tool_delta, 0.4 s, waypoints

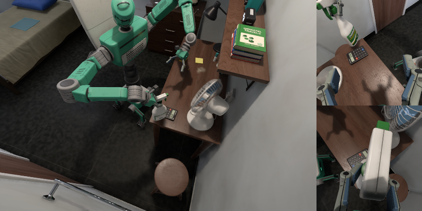R 20 770 497, 59 76 26, 40 1 -92, 30. L 129 748 789, -50 64 -58, -72 7 69, 116. Base. Camera 1030, 2 85 53, 100 -2 0

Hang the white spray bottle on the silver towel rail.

R503498499500499500471 L499501498500501500500 B491444461
